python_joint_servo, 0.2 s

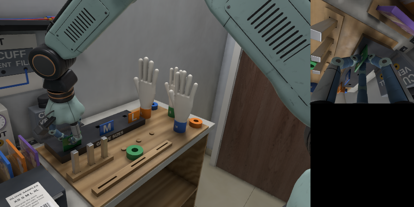R joints -12 34 91 -20 43 35, 559 67 69, 15 -18 -97, 97 -14 18, 1, tips 0 -11 145, 6 4 144, -6 4 144. Torso joints 276. Camera 83 372 424, 50 -77 -40, -82 -57 7
arm.servo_j([-0.208, 0.589, 1.581, -0.355, 0.754, 0.613])
arm.gripper.move(0.001)
arm.move_thumb(0.000, -0.011, 0.145)
arm.move_index(0.006, 0.004, 0.144)
arm.move_middle(-0.006, 0.004, 0.144)
torso.move(0.276)

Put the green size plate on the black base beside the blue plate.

arm.servo_j([-0.207, 0.602, 1.558, -0.327, 0.784, 0.586])
arm.gripper.move(0.000)
arm.move_thumb(0.000, 0.004, 0.137)
arm.move_index(0.000, -0.007, 0.137)
arm.move_middle(0.001, -0.006, 0.137)
